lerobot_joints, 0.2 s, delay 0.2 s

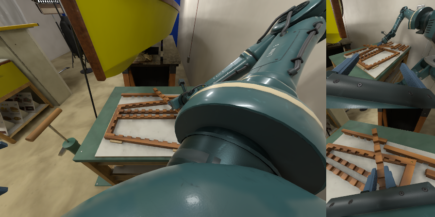R joints 22 117 -70 138 -9 -39 -64, 328 -479 90, 71 -27 -65, -30 -95 7, 19. L joints 35 28 -18 89 -58 89 -77, 446 97 216, -25 -97 -7, -94 26 -21, 110. Torso joints 341. Base. Head -53 43. Camera 79 -66 493, 44 -58 -69, -80 -60 0
{"right_j1.pos": 21.6, "right_j2.pos": 117.3, "right_j3.pos": -70.2, "right_j4.pos": 137.7, "right_j5.pos": -8.8, "right_j6.pos": -39.1, "right_j7.pos": -63.5, "right_grip.pos": 17, "left_j1.pos": 35.5, "left_j2.pos": 27.9, "left_j3.pos": -18.3, "left_j4.pos": 88.6, "left_j5.pos": -58.1, "left_j6.pos": 89.2, "left_j7.pos": -77.4, "left_grip.pos": 100, "t1.pos": 340.5, "forward.pos": 0.0, "left.pos": 0.0, "turn_left.pos": 0.0, "pan.pos": -53.0, "tilt.pos": 43.4}

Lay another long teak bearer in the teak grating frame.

{"right_j1.pos": 21.5, "right_j2.pos": 116.4, "right_j3.pos": -68.5, "right_j4.pos": 136.9, "right_j5.pos": -17.9, "right_j6.pos": -27.4, "right_j7.pos": -68.0, "right_grip.pos": 0, "left_j1.pos": 35.5, "left_j2.pos": 27.9, "left_j3.pos": -18.3, "left_j4.pos": 88.6, "left_j5.pos": -58.1, "left_j6.pos": 89.2, "left_j7.pos": -77.4, "left_grip.pos": 100, "t1.pos": 340.6, "forward.pos": 0.0, "left.pos": 0.0, "turn_left.pos": 0.0, "pan.pos": -53.0, "tilt.pos": 43.4}
